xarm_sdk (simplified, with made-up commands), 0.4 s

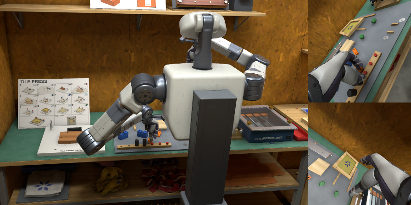R 612 -125 405, 0 0 -100, 100 0 0, 96, tips 15 -12 123, 21 106 124, 4 106 125, -13 107 122, -28 104 102. L 411 119 67, 0 0 -100, -87 50 0, 22, tips 15 -28 124, 23 -66 125, 6 -65 125, -10 -40 66, -22 -39 59. Base. Camera -1131 400 869, 92 -17 -36, -17 -99 4
right.set_servo_cartesian([612.3, -124.8, 405.5, -180.0, 0.0, 90.0])
right.set_gripper_position(850)
right.move_thumb(14.9, -12.0, 123.1)
right.move_index(21.1, 105.6, 124.2)
right.move_middle(3.9, 106.3, 125.3)
right.move_ring(-12.5, 106.7, 121.6)
right.move_little(-28.2, 104.3, 102.2)
left.set_servo_cartesian([410.9, 119.0, 66.9, -180.0, 0.0, -120.0])
left.set_gripper_position(196)
left.move_thumb(15.1, -28.2, 123.9)
left.move_index(23.3, -65.5, 125.2)
left.move_middle(6.4, -65.3, 125.2)
left.move_ring(-10.0, -39.9, 66.1)
left.move_little(-21.6, -38.9, 59.4)
base.move(0.0, 0.0, 0.0)

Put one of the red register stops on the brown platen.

right.set_servo_cartesian([612.5, -124.8, 405.7, -180.0, 0.0, 90.0])
left.set_servo_cartesian([410.3, 119.8, 47.9, -180.0, 0.0, -120.2])
left.set_gripper_position(197)
left.move_thumb(15.2, -28.0, 124.0)
left.move_index(23.3, -65.8, 125.2)
left.move_middle(6.4, -65.5, 124.8)
left.move_ring(-10.0, -40.0, 66.8)
left.move_little(-21.1, -38.9, 60.2)
base.move(0.0, -0.1, 0.0)
